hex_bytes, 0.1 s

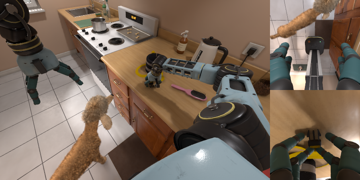R 115 557 572, -7 95 31, -99 -3 -16, 45, tips 19 -31 131, 19 31 131, -19 10 131, -19 -10 131. L -254 274 260, 0 100 0, 79 0 61, 112, tips 19 66 131, 19 -66 131, -19 -66 131, -19 66 131. Camera 767, 0 74 67, 100 0 0

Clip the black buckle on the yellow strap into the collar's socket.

8068097ED7DD73E79897F800800800800800800800800800800800800800800800800800800000800800800800800800800800800800800800
